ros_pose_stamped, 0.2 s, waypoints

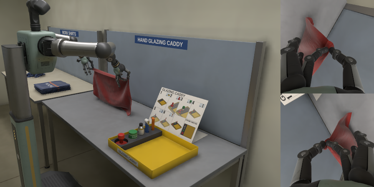R 608 -286 323, 61 0 -79, -72 42 -56, 0, tips 0 -13 144, 23 78 145, 0 3 146, -23 78 145. L 606 272 320, 60 -1 -80, 73 41 54, 0, tips 0 14 145, 23 -78 145, 0 -4 147, -23 -78 145. Base. Camera -455 -1751 772, 61 74 -30, 77 -63 1
right_pose: {position: {x: 0.6085, y: -0.2863, z: 0.3228}, orientation: {x: -0.510, y: 0.797, z: -0.175, w: 0.271}}
right_gripper: {position: 0.0000}
right_thumb: {thumb_x: 0.0000, thumb_y: -0.0128, thumb_z: 0.1436}
right_index: {index_x: 0.0230, index_y: 0.0776, index_z: 0.1450}
right_middle: {middle_x: 0.0000, middle_y: 0.0031, middle_z: 0.1462}
right_ring: {ring_x: -0.0230, ring_y: 0.0776, ring_z: 0.1453}
left_pose: {position: {x: 0.6059, y: 0.2717, z: 0.3201}, orientation: {x: 0.515, y: 0.796, z: 0.168, w: 0.269}}
left_gripper: {position: 0.0000}
left_thumb: {thumb_x: 0.0000, thumb_y: 0.0136, thumb_z: 0.1450}
left_index: {index_x: 0.0230, index_y: -0.0776, index_z: 0.1449}
left_middle: {middle_x: 0.0000, middle_y: -0.0040, middle_z: 0.1467}
left_ring: {ring_x: -0.0230, ring_y: -0.0776, ring_z: 0.1453}
base: {forward: 0.0000, left: 0.0000, turn_left: 0.000}

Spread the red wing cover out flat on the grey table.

right_pose: {position: {x: 0.5703, y: -0.2872, z: 0.2855}, orientation: {x: -0.516, y: 0.806, z: -0.161, w: 0.242}}
right_thumb: {thumb_x: 0.0000, thumb_y: 0.0112, thumb_z: 0.1305}
right_index: {index_x: 0.0230, index_y: 0.0784, index_z: 0.1450}
right_middle: {middle_x: 0.0000, middle_y: -0.0328, middle_z: 0.1185}
right_ring: {ring_x: -0.0230, ring_y: 0.0779, ring_z: 0.1451}
left_pose: {position: {x: 0.5661, y: 0.2720, z: 0.2829}, orientation: {x: 0.522, y: 0.805, z: 0.152, w: 0.239}}
left_thumb: {thumb_x: 0.0000, thumb_y: -0.0135, thumb_z: 0.1301}
left_index: {index_x: 0.0230, index_y: -0.0783, index_z: 0.1447}
left_middle: {middle_x: 0.0000, middle_y: 0.0339, middle_z: 0.1178}
left_ring: {ring_x: -0.0230, ring_y: -0.0776, ring_z: 0.1454}
base: {forward: 0.0001, left: -0.0002, turn_left: 0.000}
